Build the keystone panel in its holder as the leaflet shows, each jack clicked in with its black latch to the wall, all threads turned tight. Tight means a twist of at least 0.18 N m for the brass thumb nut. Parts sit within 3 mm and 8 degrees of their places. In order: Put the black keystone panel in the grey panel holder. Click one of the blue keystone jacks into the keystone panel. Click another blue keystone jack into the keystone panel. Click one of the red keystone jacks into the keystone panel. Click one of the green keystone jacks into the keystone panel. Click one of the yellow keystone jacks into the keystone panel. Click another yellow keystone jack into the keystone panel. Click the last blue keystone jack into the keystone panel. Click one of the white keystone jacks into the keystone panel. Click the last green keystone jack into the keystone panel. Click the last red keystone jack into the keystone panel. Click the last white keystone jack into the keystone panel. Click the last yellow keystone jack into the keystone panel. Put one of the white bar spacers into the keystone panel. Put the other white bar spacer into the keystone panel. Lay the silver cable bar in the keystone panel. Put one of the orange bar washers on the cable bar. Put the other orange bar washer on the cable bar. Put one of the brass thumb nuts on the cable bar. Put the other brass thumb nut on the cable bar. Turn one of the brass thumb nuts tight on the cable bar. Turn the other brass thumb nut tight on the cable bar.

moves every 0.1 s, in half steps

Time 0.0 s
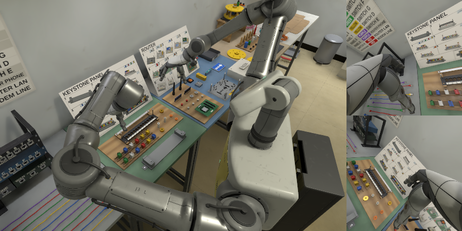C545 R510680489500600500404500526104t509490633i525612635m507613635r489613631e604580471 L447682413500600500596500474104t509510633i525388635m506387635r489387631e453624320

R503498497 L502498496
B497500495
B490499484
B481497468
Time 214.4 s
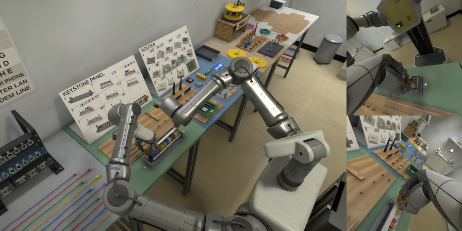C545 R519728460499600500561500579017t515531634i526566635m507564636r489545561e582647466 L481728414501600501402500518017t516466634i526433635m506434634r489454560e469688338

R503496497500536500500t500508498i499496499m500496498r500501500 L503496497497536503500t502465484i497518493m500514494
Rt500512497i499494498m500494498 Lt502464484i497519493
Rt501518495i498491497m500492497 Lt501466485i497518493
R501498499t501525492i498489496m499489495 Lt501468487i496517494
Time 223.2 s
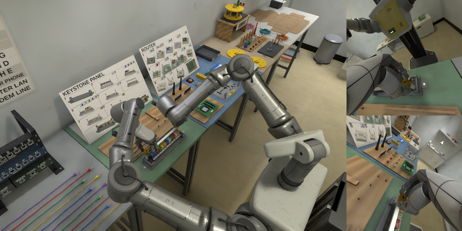C545 R518728460500600500566500575020t515531633i526567635m506568634r489547560e578636454 L481728413500600500403500525021t515470634i526432635m506434634r489453560e472670339

R503498497500422500500t500497500m500504500 L501500499500422503500e484486434
R503498497500398500500e562502552 L500498497501398501500t500502500m500497500
R504498496500388500500m501500500 L501496499501386501500t500500501m500498501r500501502
R504498499499388501500i500501500m501500500r500498504 L501496499500384500500e499454405
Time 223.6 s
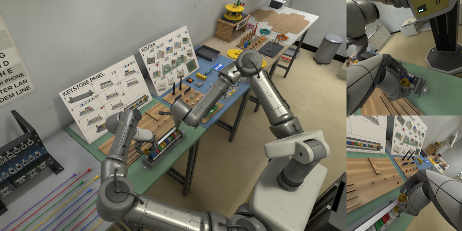C545 R518728459501600501506499600027t515528633i526571635m506572634r489547560e590635463 L481728413499600500408499461027t515473633i526429635m506430634r489454561e469665322

R503498500499388501500t500500501i500502501m501501501r500499505 L501498499501386499500i500499500r500501503
R506500500499394501500r500499506e594526561 L500498500503392500500m501498500r500502505e524420439
R506500500499410501500r500499506 L503498500503410500500i500499501m501498501r500501505
R504498502499426501500i499500500m500501500r500499505 L503496500503426503500r500501504
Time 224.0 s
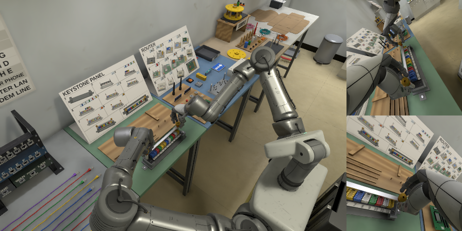C545 R519728459501600501437500578028t515528634i526573636m507572635r489545567e608639474 L481728413500600499459499409028t515472634i526428635m506428634r489456566e473650309

R501500501499434501500i499500500r500498504e555522529 L500498500503434503500i500499500r500501504
R500500500499440501500 L501498499503440500500e543426518
R503498500499444501500 L504498496501444499500r500500503e514476501
R503498500499446501500 L504500496500446500500e481530485
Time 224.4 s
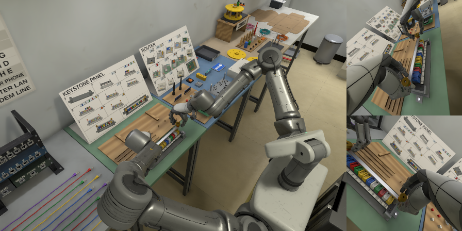C545 R519728459501600501410500543028t515528634i525573636m507573635r489543571e618642479 L481728413500600499502499400029t515472634i526427635m507427635r489457570e480637309

R500498500499448501500 L501500499501446501500e466556482
R499498499499446501500 L499498499503446500500
R501498499499446501500 L501498499503444500500
R503498500500444500500 L504496499501444501500
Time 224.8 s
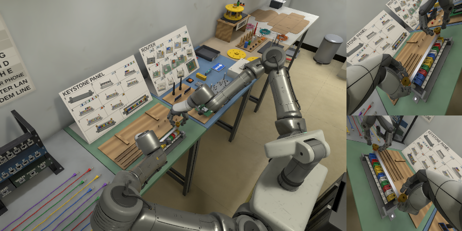C545 R518728459500600500400500505028t515528634i525573636m507573635r489543571e623641479 L481728413500600500541500409029t515472634i526427635m507427635r489456571e475645308

R504498502500444500500 L503498500501444501500
R499496501501444501500e490510504 L501500499500444500500
R499498499501442501500e501568537 L501500499500440500500
R504502499499438499500e501598550 L503498500499438501500
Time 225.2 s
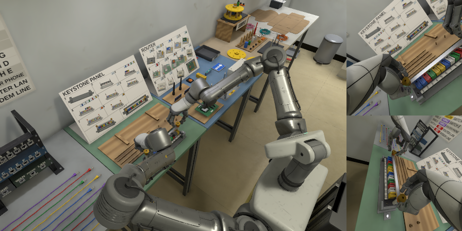C545 R518728460499600501406500465029t515528634i525573636m507573635r489543571e622644480 L481728413500600501574500433029t515472634i526427635m507427635r489456571e476644315

R506500500499434499500 L504498502499434501500
R504498499501416499500 L503498500500418500500e527480585
R502498496501398499500 L501498499500400500500
R500498494499388499500e409572503 L500500497497390500500e544484610
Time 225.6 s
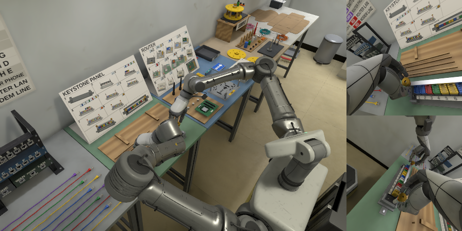C545 R518728460499600501442501419029t515528634i525573636m507573635r489543571e616661487 L481728413500600501599500486029t515472634i526427635m507427635r489456571e481640331

R502500496499386499500 L501500499497388500500e550486608
R502500496500386497500 L503498497497388500500e553490600
R502500496502390496500 L503496497499390501500
R502498496503404497500e405520461 L503498497499404501500e535512570
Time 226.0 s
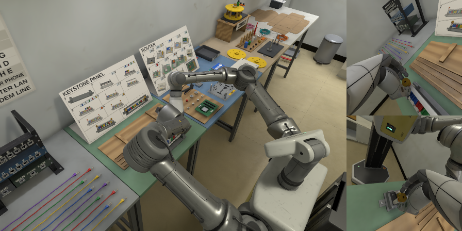C545 R518728460498600499519499402029t515528634i525573636m507573635r489543571e596670483 L481728413499600501579500561029t515472634i526427635m507427635r489456571e491638350

R501498499503424497500e427502463 L503498497499426499500e538500558
R501498499503456497500 L503498497499458499500
R503498497 L504496499
L503498497500498500500
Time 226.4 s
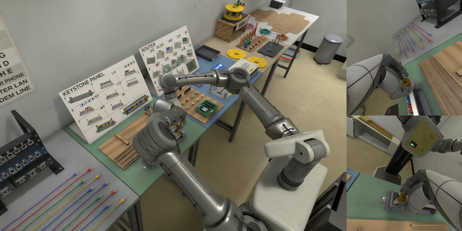C545 R519728460499600499552499414029t515528634i525573636m507573635r489543571e588670479 L481728413499600500553500585029t515472634i526427635m507427635r489456571e496638357

L501498499
hold
hold
hold
Rt501503500i500496500m500497500 L501498499500502500500t500497500i500502500m500503500
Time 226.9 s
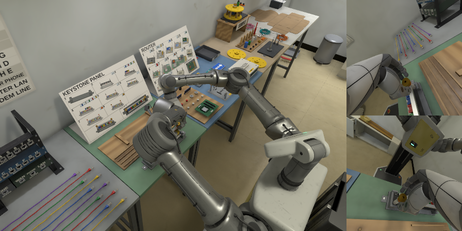C545 R518728460500600500551500414029t515528634i525573636m507573635r489543571e588670478 L481728413499600500553500585029t515472634i526427635m507427635r489456571e496638357

R500498497500502500500t501505500i500494500m500496500 L500498500t501496500i500504500m500505500
R500498497500504500500i500494500m500496500 L499498499500504500500t501496500m500505500
R500498497500508500500t501504500m500496500 L500500497500508500500t501496500i500504500m500504500
R500498497501520499500t500503499i500497499m500499500 L500500497500520500500t500501500i500504500m500501500
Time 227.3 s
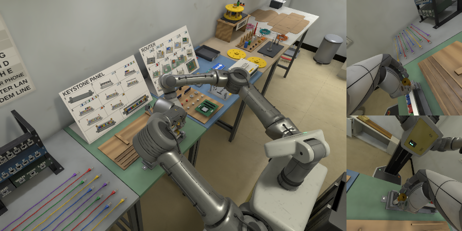C545 R518728460500600500549500413020t515532634i526568636m507569635r489543571e588670479 L481728414500600500556501583021t515469634i526431635m507432635r489456571e496638356

R500498497500538500500t501510497i499494498m500497499r500501498 L500498497500538500500t500497499i499500500m500501499e497492487
R501500499501570501500t501517495i499491497m499494497r500500497e551490524 L500498497500568500500t501491497i499502499m500504498r500500497
R503498497501596501500t501516495r500500497 L501498499500596500500t501484495i499504498m500507497
R503496497500610500500t501516495i498490497r500500497e596472530 L502498496501610499500t501482495i499506498m500508497r500500497
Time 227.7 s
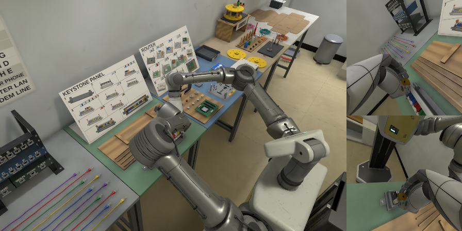C545 R518728460500600501505501400017t516534634i526567636m506567634r489543568e599667483 L481728414499600499587501550018t516467633i525433634m507432635r489456569e493635349

R503498497499614501500t501516495r500500497e599458522 L500498494501614499500t501483495r500500497
R501498499500614503500t501516495r500500497 L500498494501614499500t501484496m499509497r500500497
R500498497500612503500t501516495r500501497e578432495 L500498494501612499500t501484495r500500497e451518396
R500498497500596503500t501516495r500501497 L500498494503596500500t501484495r500499497
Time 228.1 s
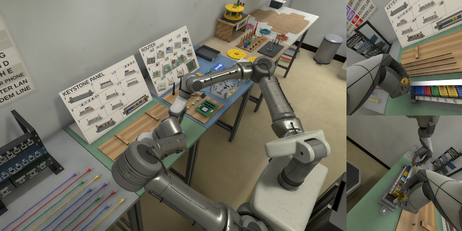C545 R518728460501600501431501428017t516534634i526567636m506566634r489544564e617656485 L481728414500600499596500471017t516466634i525434634m506432635r489456565e484636330

R500498497500580503500t501516495r500501497e526420469 L499498493503580500500t501484495r500499497
R500498497500572503500t501516495 L498498494501570499500t501485495r500499497
R500496497501564501500t501516495r500501498 L497498497501566499500t501485495i500506498r500499497e481520442
R502498496501558501500t501516495m500497499e492448467 L497498497501560499500t500485495m500510496
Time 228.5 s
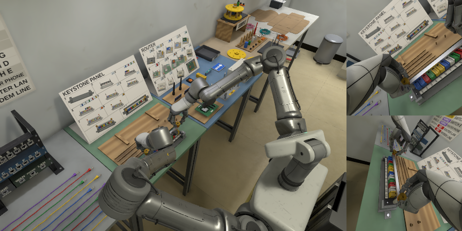C545 R518728460501600500403501474017t516534634i526567636m506566634r489545561e621638477 L481728414499600499567500426017t516466633i525433634m506432635r489455562e479640315

R502498493501554501500t500516495r500502499 L497498497501554499500t500485495r500499499
R502498496501554501500t500516495 L499498499501554499500t500485496
R500498497501552501500t500516495 L499498496501552499500t500485495
R497498497500550503500t500516495 L499498496501548499500t500484495m500509496e507484493
